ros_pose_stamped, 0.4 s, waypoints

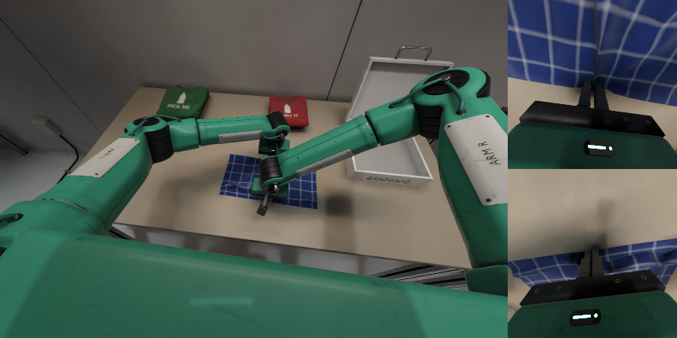R 455 3 814, 11 1 -99, 0 100 1, 2. L 628 4 814, 5 0 -100, 0 100 0, 7. Base. Head 8 55. Camera 127 10 1471, 56 8 -82, 14 -99 0
right_pose: {position: {x: 0.4549, y: 0.0035, z: 0.8139}, orientation: {x: -0.001, y: 0.998, z: 0.006, w: 0.055}}
right_gripper: {position: 0.0018}
left_pose: {position: {x: 0.6279, y: 0.0036, z: 0.8139}, orientation: {x: -0.001, y: 1.000, z: -0.001, w: 0.027}}
left_gripper: {position: 0.0072}
base: {forward: 0.0000, left: 0.0000, turn_left: 0.000}
head: {pan: 0.139, tilt: 0.960}

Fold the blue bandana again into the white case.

right_pose: {position: {x: 0.4548, y: 0.0032, z: 0.8375}, orientation: {x: -0.001, y: 0.998, z: 0.006, w: 0.055}}
right_gripper: {position: 0.0000}
left_pose: {position: {x: 0.6273, y: 0.0035, z: 0.8364}, orientation: {x: -0.001, y: 1.000, z: -0.001, w: 0.028}}
left_gripper: {position: 0.0077}
